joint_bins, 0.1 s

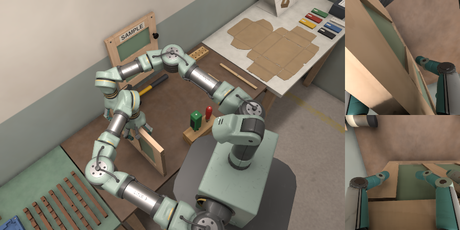R joints 102 20 -107 70 -105 100 69, 595 -130 211, -3 0 -100, -62 78 2, 66, tips 0 -41 147, 35 20 147, -36 21 147. L joints 92 1 -86 86 -125 115 115, 463 -79 212, -2 0 -100, 37 93 -1, 65, tips 0 41 146, 35 -20 146, -35 -21 147. Torso joints 391. Base. Camera 60 353 1233, 25 -48 -84, -91 -42 -3

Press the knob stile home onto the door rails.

126 123 126 111 129 130 116 118 128 128 128 128 128 128 128 128 128 128 123 126 114 129 126 120 118 128 128 128 128 128 128 128 128 128 128 128 128 128
